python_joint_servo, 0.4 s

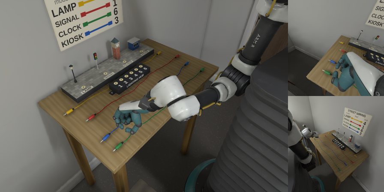R joints -1 7 107 -25 -72 84, 454 -340 63, 42 12 -90, 30 -95 1, 0, tips 18 35 104, 19 57 105, 6 43 73, -10 40 65, -21 39 59. Torso joints 389. Base. Camera 657 44 633, -44 -58 -69, -79 61 -1
arm.servo_j([-0.017, 0.115, 1.861, -0.431, -1.259, 1.469])
arm.gripper.move(0.000)
arm.move_thumb(0.018, 0.035, 0.104)
arm.move_index(0.019, 0.057, 0.105)
arm.move_middle(0.006, 0.043, 0.073)
arm.move_ring(-0.010, 0.040, 0.065)
arm.move_little(-0.021, 0.039, 0.059)
torso.move(0.389)
base.move(0.000, 0.000, 0.000)

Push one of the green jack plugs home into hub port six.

arm.servo_j([-0.036, 0.098, 1.756, -0.500, -1.176, 1.634])
arm.gripper.move(0.007)
arm.move_thumb(0.017, 0.031, 0.106)
arm.move_index(0.017, 0.062, 0.108)
arm.move_middle(0.006, 0.044, 0.074)
arm.move_ring(-0.010, 0.040, 0.066)
arm.move_little(-0.021, 0.039, 0.060)
base.move(0.000, 0.000, 0.001)
